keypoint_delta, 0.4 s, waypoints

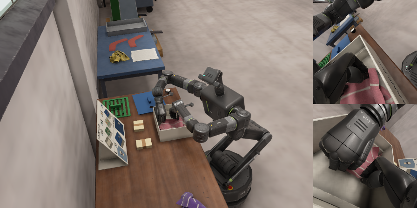R -42 1324 1646, 0 100 0, 17 0 -99, 0, tips 13 38 125, 20 49 125, 4 49 125, -13 47 122, -28 49 110. L 63 1324 1664, 0 100 0, 16 0 -99, 0, tips 15 -38 126, 20 -51 126, 3 -50 126, -13 -48 122, -28 -49 109. Base. Camera 1356, -4 58 81, 100 7 0

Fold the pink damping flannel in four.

R499495500496500525505500474t502485499i501521501m500519500r500521500l499523501 L500497500500499499500499499t503474490i499513495m502508496r500500500l500499500 B500500500
